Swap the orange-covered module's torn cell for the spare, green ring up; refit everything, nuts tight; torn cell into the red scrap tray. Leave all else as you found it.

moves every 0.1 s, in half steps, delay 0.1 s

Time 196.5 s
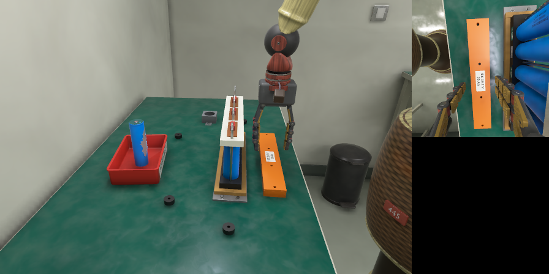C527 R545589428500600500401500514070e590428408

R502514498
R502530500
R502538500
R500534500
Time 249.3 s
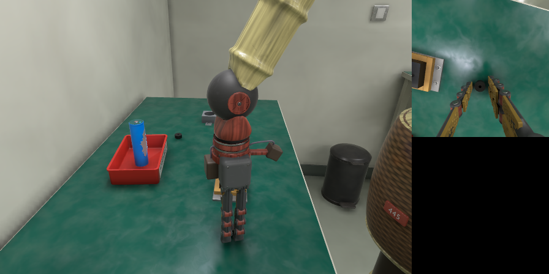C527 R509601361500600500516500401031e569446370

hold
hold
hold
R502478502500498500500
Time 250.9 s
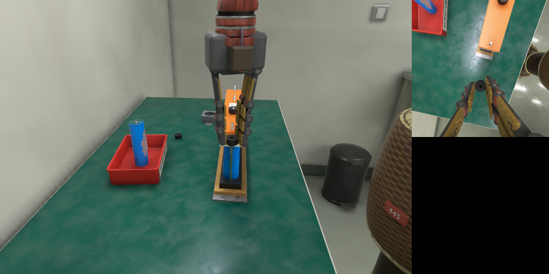C527 R511548376499600500589501545023e598419381

R510472593500400498500
R510498583500410498500
R507518564500426500500
R506530538502450500500
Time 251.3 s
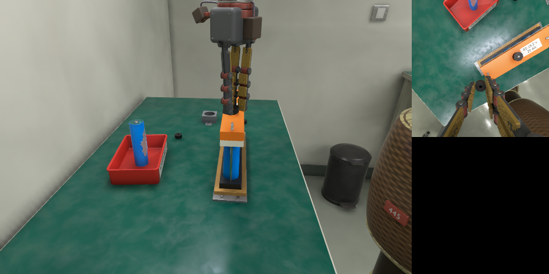C527 R513547394500600499543501590023e599418387

R503528514502472500500
R502518502502488500500
hold
hold
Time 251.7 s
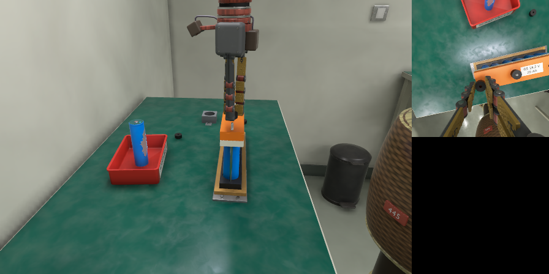C527 R513552396501600500530500595023e597420388

hold
hold
hold
R502500498
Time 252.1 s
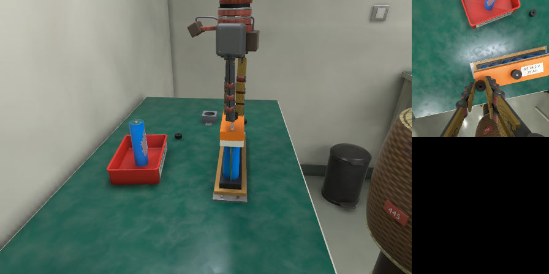C527 R513551396500600500531500595023e597420388

R502504498
R504506498
R502506500
R502504500
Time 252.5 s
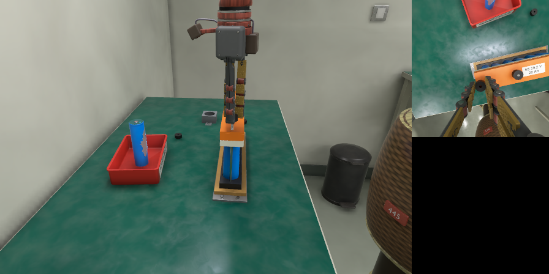C527 R513553395500600500531500595023e596420388

R502504500
R502500500500498502500
R502498500
R502496500500500500500
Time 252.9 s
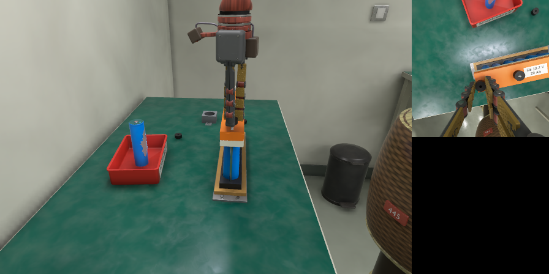C527 R513554395500600500530500595023e596421388

hold
hold
R502502500
R502506500
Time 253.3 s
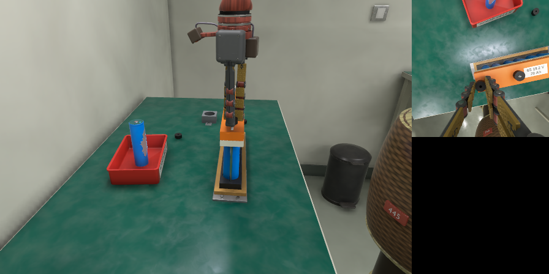C527 R513554395500600500530500595023e595421388

R502508500
R502508500500508500500
R502504500500546502500
R502500500500588502500
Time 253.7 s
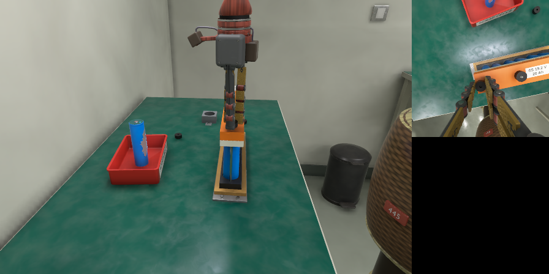C527 R513556395500600500543500590023e594422388

R502498500500608500500
R502498500500610500500
R502498500502610500500
R502498500502612500500
